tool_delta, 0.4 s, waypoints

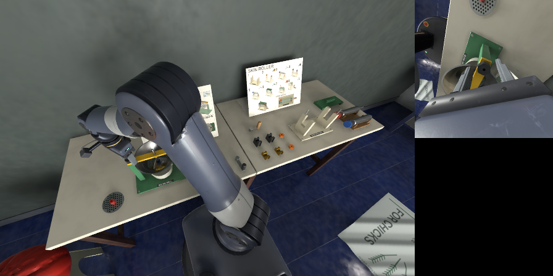R -320 549 322, 2 100 0, -88 1 48, 55. Base. Camera 742, 0 79 62, 100 0 0

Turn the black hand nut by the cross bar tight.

R500500500499500420456 B500500500
